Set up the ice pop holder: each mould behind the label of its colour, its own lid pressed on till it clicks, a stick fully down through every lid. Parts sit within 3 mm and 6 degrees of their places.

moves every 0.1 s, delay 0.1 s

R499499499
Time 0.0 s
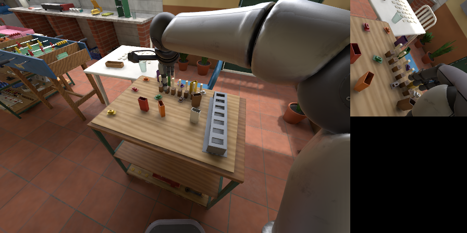C547 R491566354500600500499500600081t513490603i518589604m503590605r489590602e540517272 E499547

R499497499
R499491499e500491500
R500482500e500482500
R500472500e500474500
R500465499e500471500
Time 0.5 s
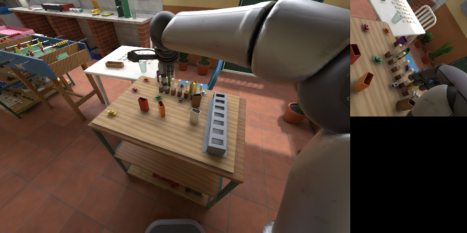C547 R491565354500600500499500600081t513490603i518589604m503590605r489590602e540516272 E499547

R499466499e500471500
R499468499e500471500
R499470499e500471500
R499470500e500471500
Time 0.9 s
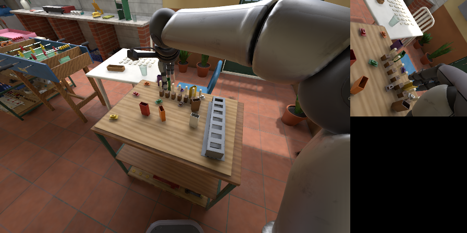C547 R491564354500600500498500600081t513490603i518589604m503590605r489590602e540515272 E499547

R499472500e500471500
R499478500e500473500
hold
hold
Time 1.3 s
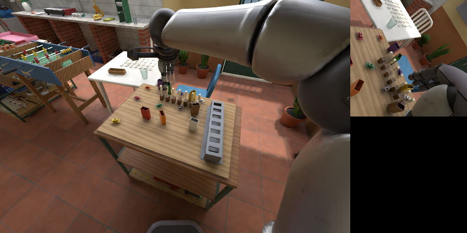C547 R491565354500600500498500600081t513490603i518589604m503590605r489590602e540516272 E499547

R500498499
hold
hold
hold
hold
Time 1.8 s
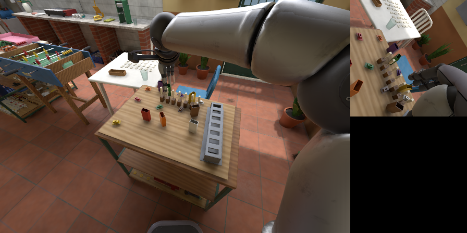C547 R491566354500600500499500600081t513490603i518589604m503590605r489590602e540517272 E499547

hold
Ri501500500r500489501
Rm501500500r500467495
Ri502500500m502500500r501449473
Rr502458459
Rr502480461
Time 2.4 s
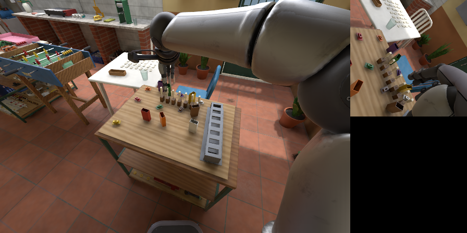C547 R491565354500600500499500600081t513490603i519589604m505590605r490544586e540517272 E499547

hold
Rr500500492
hold
R500501499r500500499
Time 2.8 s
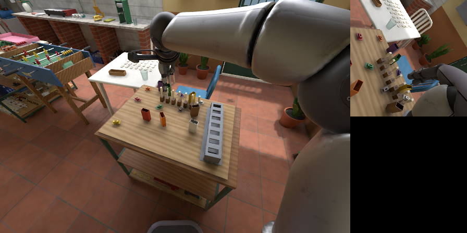C547 R491565354500600500499500600081t513489603i520589604m505590605r491534556e540517272 E499547

R503505498498501499500
R509512497495502498500e498500501
R516522494490504496500e497501502
R523531491486506495500e496501503
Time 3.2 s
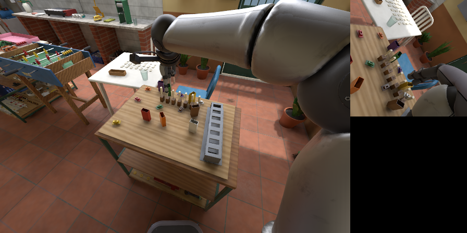C547 R493569353501600496500504600081t513489603i520589604m505590605r492533555e540517272 E499547

R531539486481508494500e495502504
R538545481477510494500e494503505
R545549475472512494500e493504505
R550549469469514495500e492504506
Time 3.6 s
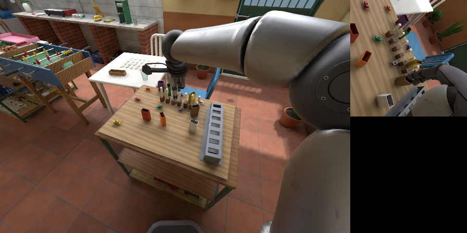C547 R505582347506596473511526596081t513489603i520589604m505590605r492533555e538518273 E499547

R553547462466516497500e491504506
R553543456465518500500e491504506
R551536452464520504500e490505506
R549528451465522509500e490505506
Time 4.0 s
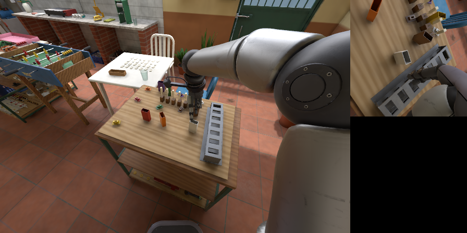C547 R521596334499579439527559576081t513489603i520589604m505590605r492533555e536519275 E499547

R546520452468523514500e491506507
R543512457473523519500e493506507
R541505462480522525500e495507508
R543501468488518529500e499508510
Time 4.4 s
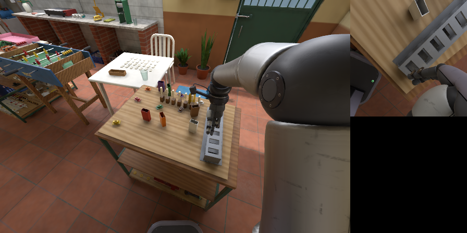C547 R536601318466551421527586543081t513489603i520589604m505590605r492533555e534521277 E499547

R547500473498511532500e505509512
R552500476507505531500e510511514
R555500477516502529500e513512514
R557500478523500525500e514512514
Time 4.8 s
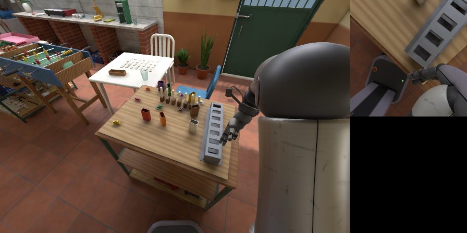C547 R549600311446540426504589545081t513489603i520589604m505590605r492533555e536524281 E499547

R557499478530499519500e514512513
R558497479534498512500e513512513
R557495479537497505500e512512512
R557493479539496498500e512512511
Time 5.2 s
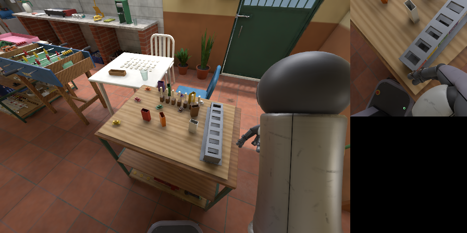C547 R567600305439552441489568572081t513489603i520589604m505590605r492533555e540527285 E499547

R555491479539495492500e511511510
R554489479537493486500e511511509
R551486479535493481500e510510508
R548484480532492478500e509510507
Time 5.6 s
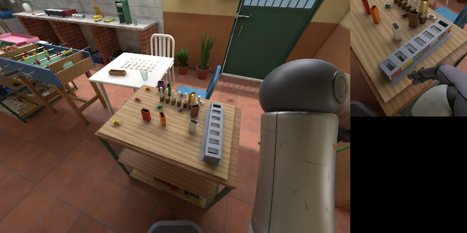C547 R584598300449578465490535593081t513489603i520589604m505590605r492533555e543531288 E499547

R544482480528492475500e508509506
R541481481524492474500e507509506
R536481483520492474500e506507505
R531482485517493476500e505507505
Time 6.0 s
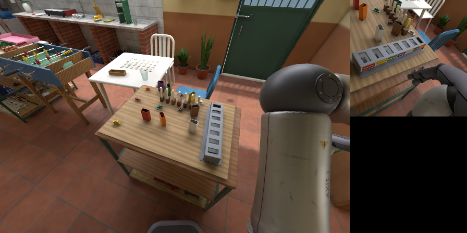C547 R599593295474596486488511599081t513489603i520589604m505590605r492533555e545533290 E499547

R525483487513493478500e504505504
R520485489510495482500e503505503
R514488492507496486500e502503502
R509491494504497490500e502502501
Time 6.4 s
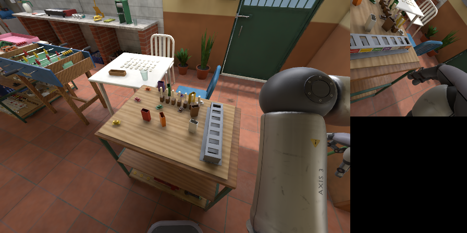C547 R607589292495600498483501598081t513489603i520589604m505590605r492533555e546534291 E499547

Re501501501
hold
hold
hold
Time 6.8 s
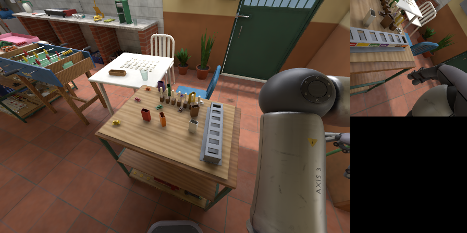C547 R608588291500600500481500598081t513489603i520589604m505590605r492533555e547535291 E499547

hold
hold
hold
R498499500
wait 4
B501501505
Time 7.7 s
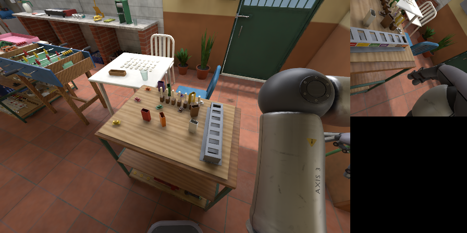C547 R608588291500600499481501598081t513489603i520589604m505590605r492533555e546535291 E499547

B504502515
B508503527
B511504539
R498499502500500500500 B514505549
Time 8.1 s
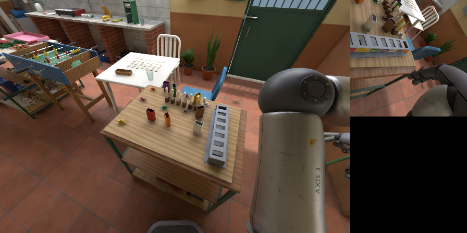C547 R608588291500600500481500598081t513489603i520589604m505590605r492533555e546535292 E499547

B516507558
B518508566
B520509573
B521509577
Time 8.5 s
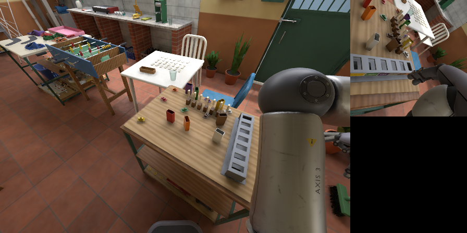C547 R608588291500600500481500598081t513489603i520589604m505590605r492533555e546535291 E499547

B521510580
B522510580
B522510579
B521509576
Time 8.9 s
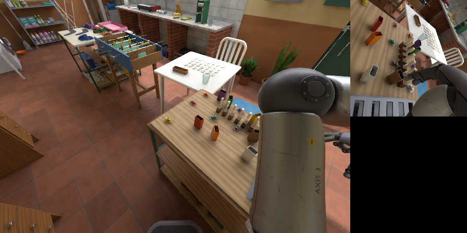C547 R608588291500600500481500598081t513489603i520589604m505590605r492533555e546535291 E499547

B519509572
B517508565
B515507556
B513505547
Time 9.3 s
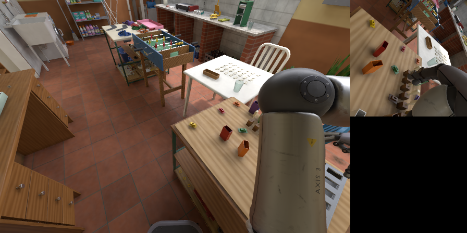C547 R608588291500600500481500598081t513489603i520589604m505590605r492533555e546535291 E499547

B510504537
B507503525
B504501513
B503499508
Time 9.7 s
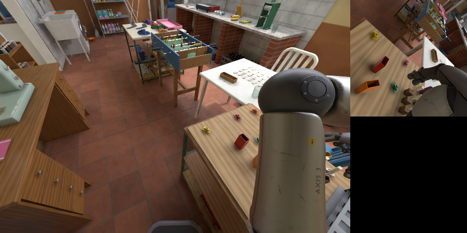C547 R608588291500600500481500598081t513489603i520589604m505590605r492533555e547535291 E499547

B508497516
B517495531
B525493547
B531492559
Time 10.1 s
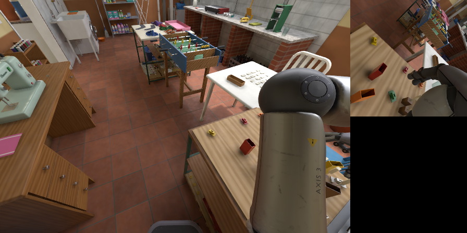C547 R608588291500600500481500598081t513489603i520589604m505590605r492533555e546535292 E499547

B536491568
B538491572
B538491571
B535491567
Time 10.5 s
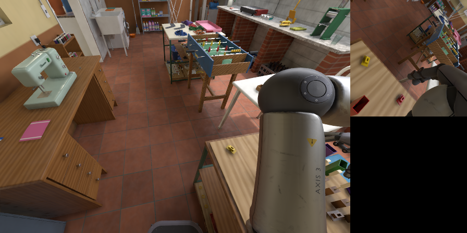C547 R608588291500600500481500598081t513489603i520589604m505590605r492533555e546535291 E499547

B531492559
B524494547
B516496531
B508498515
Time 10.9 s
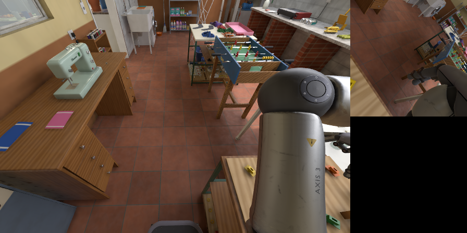C547 R608588291500600499481501598081t513489603i520589604m505590605r492533555e546535290 E499547

hold
hold
hold
hold
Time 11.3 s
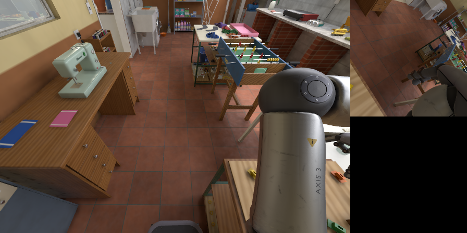C547 R608588291500600500481500598081t513489603i520589604m505590605r492533555e546535291 E499547

hold
hold
hold
E496500
E480501
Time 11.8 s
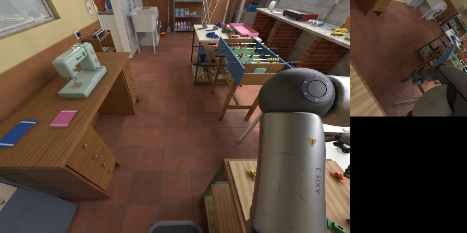C547 R608588291500600500481500598081t513489603i520589604m505590605r492533555e546535291 E499547

E453503
E421505
E390507
E365508
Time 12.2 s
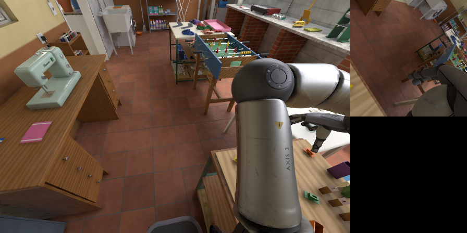C548 R587587318500600500455500589081t513489603i520589604m505590605r492533555e528534302 E483548

E348509
E339509
E341509
E352509
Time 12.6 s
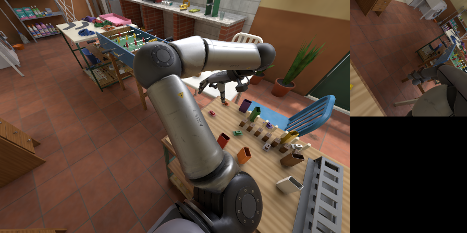C550 R515587354500600500410500543081t513489603i520589604m505590605r492533555e478534304 E446550

E372508
E399506
E432504
hold
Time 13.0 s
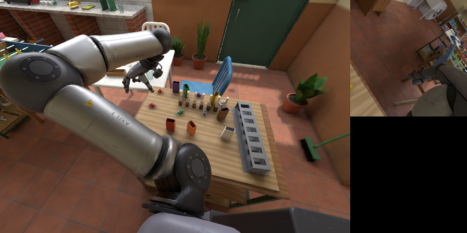C552 R456586347500600500400500497081t513489603i520589604m505590605r492533555e446533286 E418552

hold
hold
hold
hold
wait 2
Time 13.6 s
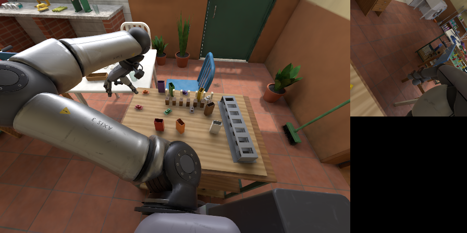C552 R449586345500600500400500491081t513489603i520589604m505590605r492533555e443533283 E415552

R506495508500503500500t500508501i500489501m500492500e508493507
R512493519500506500500t500512501i500485501m500488500e515487515
R521497534500511500500t500513501m500488500
R527506545500516500500t500505500i500496500m500495500
R531515550500521500500t500502500m500499500
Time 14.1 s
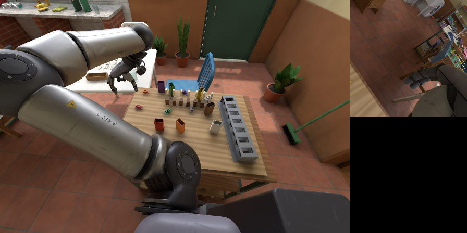C552 R453585351500600500400500498061t513502605i520575605m505577605r492533555e448530290 E415552

R531520552501524500500t500507500i500496500m500497500e513511544
R531523551501525500500t500502500i500499500e512515542
R531524550501526500500t500508500i500497500m500496500e513517541
R531526550501527500500t500499500i500502500m500499500e515518539
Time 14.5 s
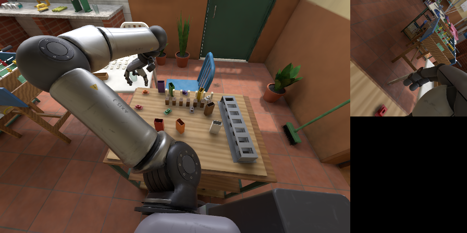C552 R463591367500600499403500523055t513506605i520572605m505575605r492533555e452533304 E415552

R531527551501527500500t500498500e516519538
R531527551501527500500e517521536
R531527550501527500500e518522535
R531527550501527500500e519523533
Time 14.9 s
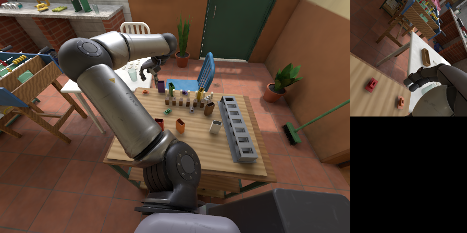C552 R472599383500600499413500549056t513505605i520574605m505574605r492533555e457539315 E415552

R530528550501527500500e520525532
R530529549501526500500e521527531
R529530549501526500500
R529531548501527500500
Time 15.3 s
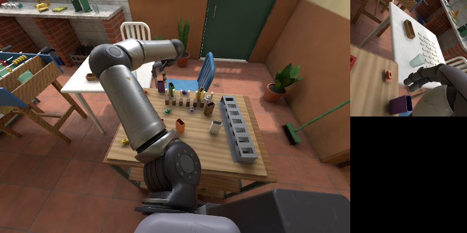C552 R482608399500600499430501572056t513505605i520574605m505574605r492533555e464547325 E415552

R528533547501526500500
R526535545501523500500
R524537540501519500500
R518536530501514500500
